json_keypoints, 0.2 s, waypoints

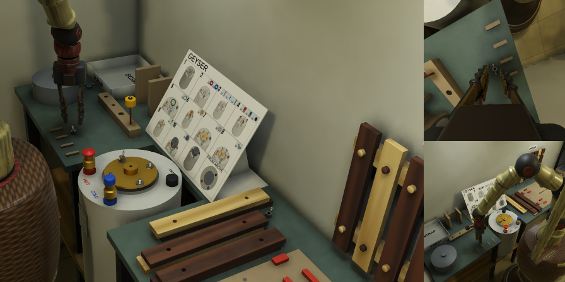R 335 372 66, 0 -2 -100, -96 27 -1, 29. Base. Camera 5 -1181 986, 40 75 -54, 90 -43 7
{"arm": {"points": [335.1, 373.9, 186.2, 359.0, 365.4, 66.4, 311.5, 378.9, 66.1]}, "base": [0.0, 0.0, 0.000]}

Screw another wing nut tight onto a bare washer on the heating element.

{"arm": {"points": [334.7, 373.8, 179.4, 358.9, 366.8, 59.5, 311.3, 379.9, 59.3]}, "base": [0.1, 0.0, 0.000]}
